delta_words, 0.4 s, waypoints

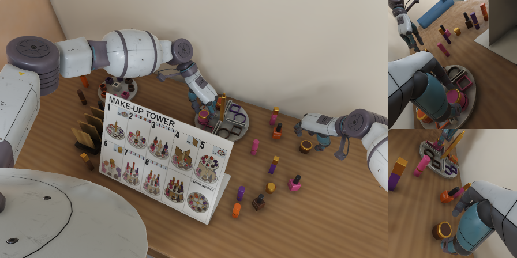R 389 859 586, 12 98 16, -68 -4 74, 37, tips 22 18 153, 22 97 155, 9 54 93. L 24 865 717, 3 100 -1, -81 3 58, 19, tips 21 -31 153, 23 -85 154, 9 -56 78. Base. Camera 923, -1 80 60, 100 1 0

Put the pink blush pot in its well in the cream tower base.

R right 0 close 1t500500501i500500500m500500499 L down 10 tipaway 0 close 15t501483496i502517496m500500500 B500500500
